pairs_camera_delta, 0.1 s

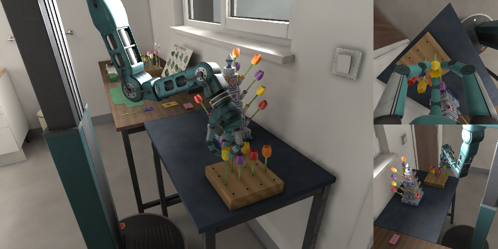R 120 81 757, 7 89 46, -65 -31 69, 25, tips 0 -20 152, 18 10 152, -18 11 152. Base. Camera 608, -7 -88 -46

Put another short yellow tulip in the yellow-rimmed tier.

position x=-7 y=-37 z=+1 rotation rx=-1.1 ry=-0.7 rz=-0.2 grip=-15 thumb thumb_x=+0 thumb_y=+2 thumb_z=-1 index index_x=-3 index_y=-2 index_z=-1 middle middle_x=+2 middle_y=-1 middle_z=+0 | base forward=+0 left=+0 turn_left=+0.0
